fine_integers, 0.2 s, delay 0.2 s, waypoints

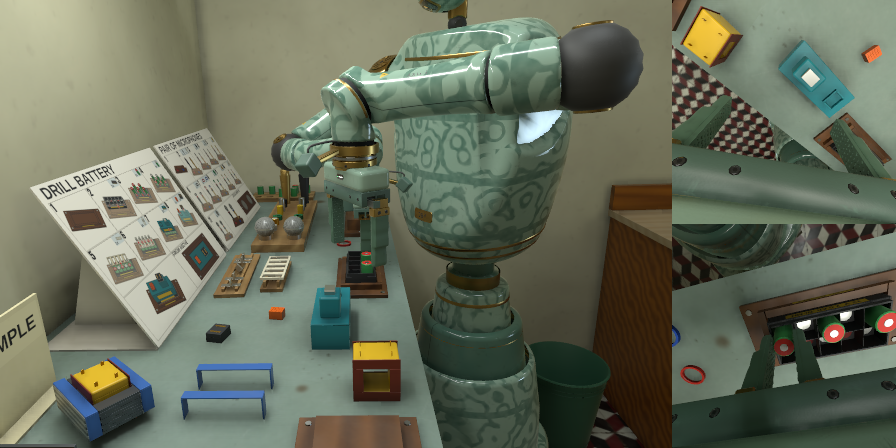R 281 -33 857, 0 0 -100, 50 86 0, 21. L 449 219 960, 0 0 -100, 0 -100 0, 110. Base. Camera 789 810 1198, -44 -85 -29, -88 47 -3
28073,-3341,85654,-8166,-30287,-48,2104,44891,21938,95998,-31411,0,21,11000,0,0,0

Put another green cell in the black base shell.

28018,-3324,85216,-8183,-30380,-33,4,44793,21855,96077,-31409,1,9,11000,7,15,-1
